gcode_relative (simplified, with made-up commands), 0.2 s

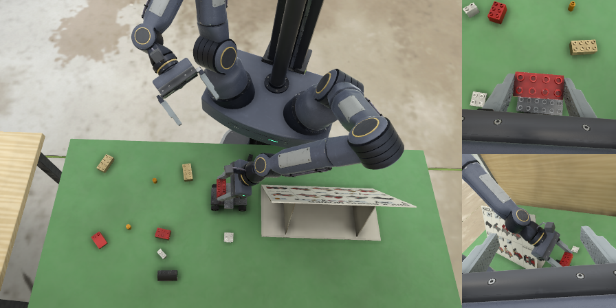R 317 -151 438, 48 81 -34, 79 -56 -25, 110. L 400 -45 143, 23 -56 -80, -93 -38 0, 63. Base. Camera 769 94 1214, -42 -13 -90, -36 93 3

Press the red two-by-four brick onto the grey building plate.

T2 G91 G1 X-4.7 Y-4.4 Z-40.6 A0.2 B0.2 C-1.3 S53.0
